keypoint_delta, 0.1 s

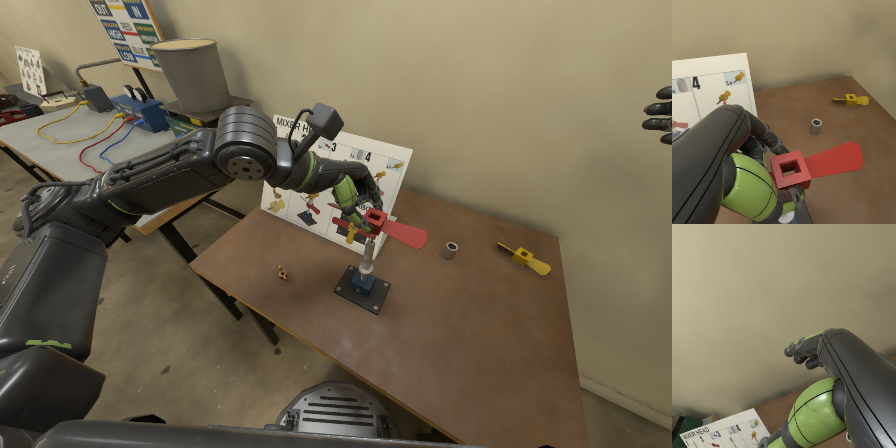R 346 85 240, -73 25 64, 68 9 73, 96, tips 15 -12 123, 21 106 124, 4 106 125, -13 107 122, -28 104 102. L 62 273 271, 53 79 -30, -49 0 -87, 17, tips 15 -25 124, 15 -69 125, 6 -45 63, -10 -43 56, -22 -42 51. Base. Camera 528, 0 73 68, 100 0 0

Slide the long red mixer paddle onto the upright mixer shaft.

R500500500 L500507499508500512493500487t501490498i501510498m500500500r500501500l500500500 B500500500
